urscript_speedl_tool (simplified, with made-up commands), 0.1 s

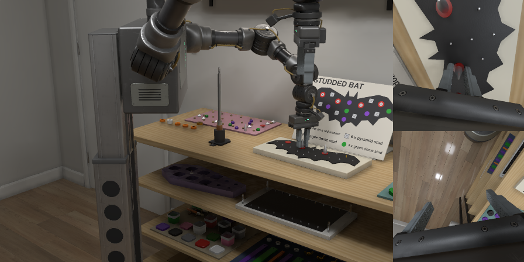R 266 229 1217, 0 100 0, 6 0 100, 110. L 412 633 1866, -1 100 0, -94 0 -34, 22. Base. Camera 679, -1 29 96, 100 2 0

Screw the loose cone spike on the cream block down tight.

right: speedl(in_tool([0.000, 0.000, 0.000, 0.00, 0.00, 0.00]), a=5)
right: rq_move(0)
left: speedl(in_tool([0.000, 0.000, 0.000, -0.02, 0.01, -1.94]), a=5)
left: rq_move(204)
set_base([0.000, 0.000, 0.00])
